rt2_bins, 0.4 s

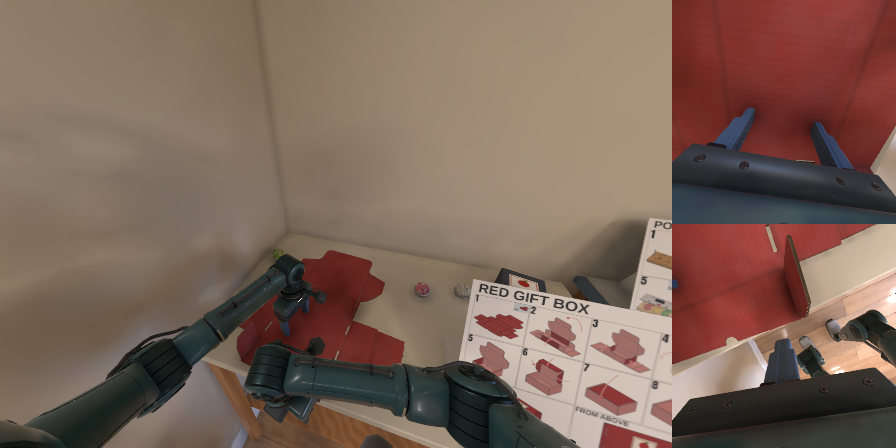R 314 124 818, 19 -8 -98, -37 -93 0, 0. L 519 195 795, 1 1 -100, -92 38 0, 78. Base. Camera 115 13 1397, 84 13 -52, 15 -99 0

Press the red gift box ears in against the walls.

0 114 116 124 128 127 128 255 128 128 128 128 128 128 74 128 128 128
